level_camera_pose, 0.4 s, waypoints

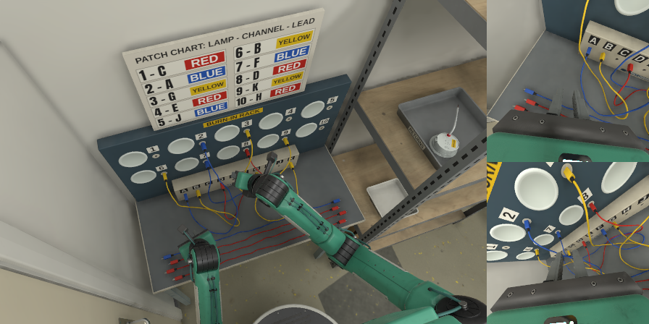R -10 964 471, -45 70 55, 86 51 6, 20. L -175 1131 319, -34 77 54, 85 0 53, 20. Base. Camera 2031, 1 88 48, 100 -1 0
R498741368455570555586551506020 L456783330466577554585500553020 B500500500

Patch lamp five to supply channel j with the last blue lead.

R532763366490574567585541467020 L450786325446577533551500586020
